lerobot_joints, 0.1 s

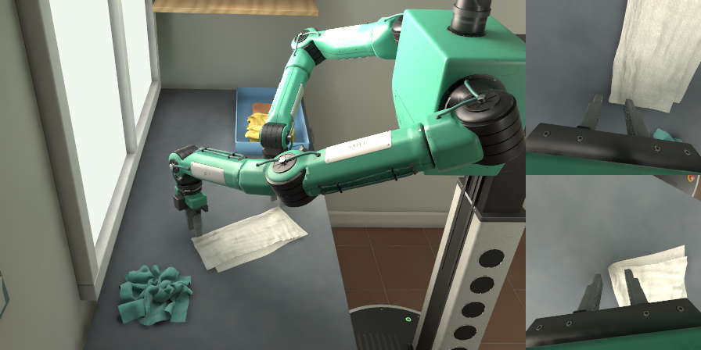R joints 61 49 -101 112 -115 63 39, 421 -199 818, -8 13 -99, -48 86 15, 35. L joints 62 -10 -84 34 63 -83 -103, 661 -57 819, -8 14 -99, -49 86 16, 35. Torso joints 756. Base. Camera 542 1113 1782, -5 -83 -55, -100 3 3
{"right_j1.pos": 60.5, "right_j2.pos": 48.8, "right_j3.pos": -101.3, "right_j4.pos": 111.7, "right_j5.pos": -115.2, "right_j6.pos": 62.6, "right_j7.pos": 39.1, "right_grip.pos": 32, "left_j1.pos": 62.5, "left_j2.pos": -10.2, "left_j3.pos": -83.8, "left_j4.pos": 34.2, "left_j5.pos": 62.7, "left_j6.pos": -82.8, "left_j7.pos": -103.1, "left_grip.pos": 32, "t1.pos": 755.8, "forward.pos": 0.0, "left.pos": 0.0, "turn_left.pos": 0.0}

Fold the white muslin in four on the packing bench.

{"right_j1.pos": 61.9, "right_j2.pos": 48.9, "right_j3.pos": -101.9, "right_j4.pos": 113.5, "right_j5.pos": -117.1, "right_j6.pos": 64.8, "right_j7.pos": 41.5, "right_grip.pos": 32, "left_j1.pos": 62.6, "left_j2.pos": -7.6, "left_j3.pos": -82.9, "left_j4.pos": 39.6, "left_j5.pos": 62.8, "left_j6.pos": -82.4, "left_j7.pos": -101.1, "left_grip.pos": 32, "t1.pos": 755.3, "forward.pos": 0.0, "left.pos": 0.0, "turn_left.pos": 0.0}
